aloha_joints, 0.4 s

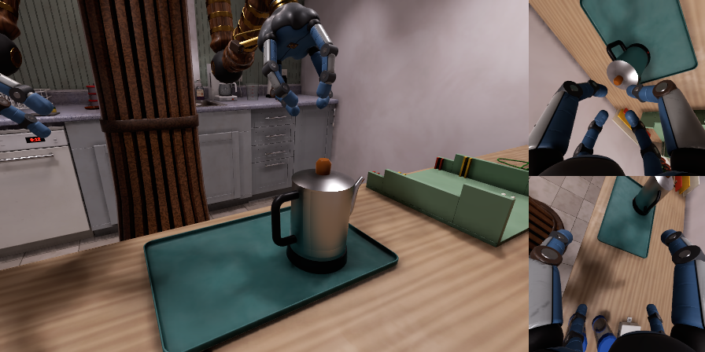R joints 38 18 -33 92 49 -101 22, 659 -189 250, 8 62 -78, 96 -25 -10, 195, tips 0 -110 179, 109 0 179, 0 109 179, -109 0 179. L joints 51 4 -47 119 3 -90 16, 666 304 311, 52 4 -85, -80 -31 -51, 56, tips 0 38 179, 37 0 179, 0 -38 179, -37 0 178. Torso joints 655. Camera 1147 48 363, -88 31 -36, 33 94 0
[0.896, 0.076, -0.815, 2.080, 0.046, -1.575, 0.271, 0.28, 0.000, 0.038, 0.179, 0.037, 0.000, 0.179, 0.000, -0.038, 0.179, -0.037, 0.000, 0.178, 0.670, 0.306, -0.571, 1.601, 0.857, -1.754, 0.381, 1.00, 0.000, -0.110, 0.179, 0.109, 0.000, 0.179, 0.000, 0.109, 0.179, -0.109, 0.000, 0.179, 0.655]

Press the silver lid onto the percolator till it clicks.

[0.937, -0.142, -0.757, 2.197, -0.015, -1.362, 0.105, 0.28, 0.000, 0.038, 0.178, 0.038, 0.000, 0.178, 0.000, -0.038, 0.179, -0.038, 0.000, 0.178, 0.668, 0.307, -0.572, 1.598, 0.856, -1.753, 0.381, 1.00, 0.000, -0.110, 0.179, 0.109, 0.000, 0.179, 0.000, 0.109, 0.179, -0.109, 0.000, 0.179, 0.655]
